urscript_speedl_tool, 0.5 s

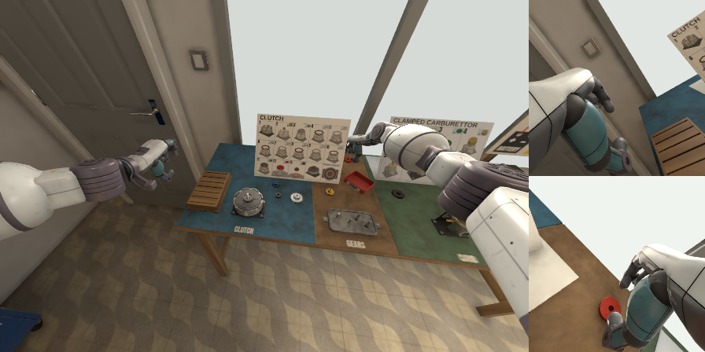R 471 628 765, 0 100 1, -19 -1 98, 29, tips 24 24 134, 24 92 135, 9 54 93. L -334 433 485, 6 87 49, -10 49 -86, 31, tips 24 -22 135, 24 -94 137, 8 -55 93. Base. Head 6 46. Camera 649, 0 72 70, 100 0 0

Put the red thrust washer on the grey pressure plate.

speedl(in_tool([0.001, -0.005, 0.008, 0.00, 0.00, 0.00]), a=5) # right
rq_move(193) # right
set_thumb([0.000, 0.000, 0.000]) # right
set_index([0.000, 0.000, 0.000]) # right
set_middle([0.000, 0.000, 0.000]) # right
speedl(in_tool([0.001, 0.000, -0.001, 0.00, 0.00, 0.00]), a=5) # left
rq_move(188) # left
set_thumb([0.000, 0.000, 0.000]) # left
set_index([0.000, 0.000, 0.000]) # left
set_middle([0.000, 0.000, 0.000]) # left
set_base([0.000, 0.000, 0.000])
set_head([0.00, 0.00])
